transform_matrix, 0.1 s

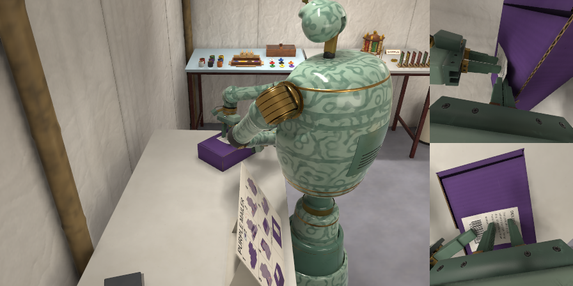R 534 28 97, -2 17 -98, 100 9 -1, 27. L 467 19 96, 86 42 -30, -32 -2 -95, 0. Base. Camera -643 1020 982, 68 -53 -51, -63 -78 -3
right matrix: -0.084 0.996 -0.022 0.534 0.981 0.086 0.174 0.028 0.175 -0.007 -0.985 0.097; gripper: 0.027
left matrix: 0.403 -0.321 0.857 0.467 -0.907 -0.020 0.420 0.019 -0.118 -0.947 -0.299 0.096; gripper: 0.000
base: 0.000 0.000 0.000

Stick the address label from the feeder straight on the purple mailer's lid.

right matrix: -0.083 0.996 -0.016 0.534 0.981 0.085 0.174 0.027 0.175 -0.001 -0.985 0.093
left matrix: 0.405 -0.310 0.860 0.467 -0.907 -0.016 0.421 0.018 -0.117 -0.951 -0.287 0.098; gripper: 0.015
